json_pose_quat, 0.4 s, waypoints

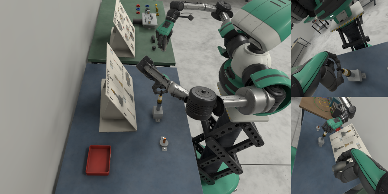R 374 -294 264, 1 1 -100, 58 81 1, 21, tips 15 29 124, 24 65 125, 6 64 124, -10 43 56, -22 42 51. L 400 -7 163, 1 1 -100, 91 41 1, 0, tips 17 -35 106, 21 -56 108, 7 -44 66, -10 -40 58, -21 -40 53. Base. Camera 570 862 973, -8 -72 -69, -100 3 8
{"right": {"position": [0.374, -0.294, 0.264], "rotation": [0.003, 0.306, 0.952, 0.006], "gripper": 0.021, "thumb": [0.015, 0.029, 0.124], "index": [0.024, 0.065, 0.125], "middle": [0.006, 0.064, 0.124], "ring": [-0.010, 0.043, 0.056], "little": [-0.022, 0.042, 0.051]}, "left": {"position": [0.400, -0.007, 0.163], "rotation": [0.002, 0.541, 0.841, 0.004], "gripper": 0.000, "thumb": [0.017, -0.035, 0.106], "index": [0.021, -0.056, 0.108], "middle": [0.007, -0.044, 0.066], "ring": [-0.010, -0.040, 0.058], "little": [-0.021, -0.040, 0.053]}, "base": [0.000, 0.000, 0.000]}

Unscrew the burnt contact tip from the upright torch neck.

{"right": {"position": [0.374, -0.294, 0.265], "gripper": 0.006, "thumb": [0.017, 0.046, 0.119], "index": [0.022, 0.055, 0.122], "middle": [0.006, 0.056, 0.121], "ring": [-0.010, 0.042, 0.056]}, "left": {"position": [0.403, -0.004, 0.163], "rotation": [0.002, 0.100, 0.995, 0.003], "thumb": [0.020, -0.046, 0.100], "index": [0.021, -0.045, 0.101], "middle": [0.007, -0.045, 0.063], "ring": [-0.010, -0.043, 0.056], "little": [-0.021, -0.041, 0.051]}}
